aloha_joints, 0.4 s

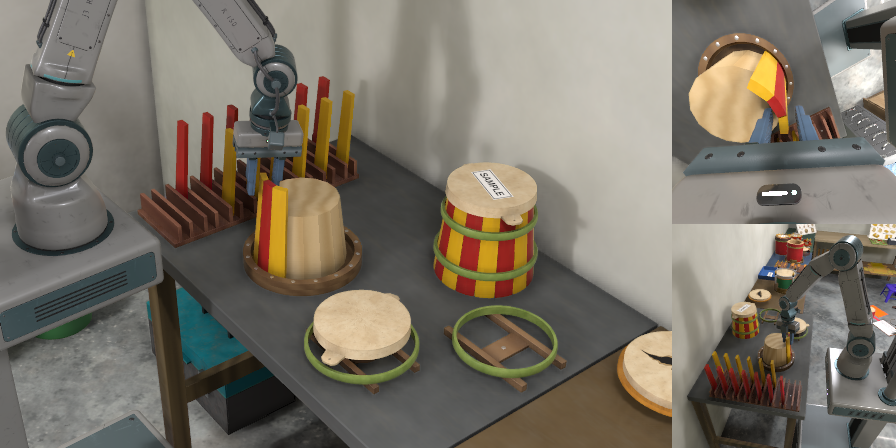R joints 12 17 -12 131 12 39 82, 383 -118 169, -7 10 -99, -91 41 11, 32. Torso joints 525. Camera -479 -1368 1071, 53 65 -54, 78 -63 1
[0.209, 0.304, -0.208, 2.282, 0.203, 0.677, 1.424, 0.29, 0.525]

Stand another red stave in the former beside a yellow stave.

[0.134, 0.171, -0.208, 2.244, 0.140, 0.835, 1.526, 0.29, 0.525]
